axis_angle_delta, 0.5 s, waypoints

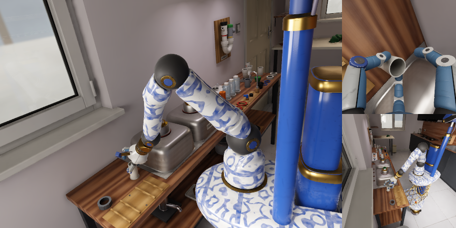R 557 -10 71, 65 -17 -74, 13 -94 33, 50, tips 0 -26 146, 36 21 147, -28 15 147. Base. Camera -7 677 688, 39 -82 -42, -92 -36 -14

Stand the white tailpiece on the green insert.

position: -1.0 -3.3 10.8; rotation: 0.77 -0.63 -0.11 6.4; gripper: 3.5; thumb: 0.0 0.4 -0.1; index: 0.0 0.0 0.0; middle: 0.4 -0.5 -0.2
base: 0.0 0.0 0.0
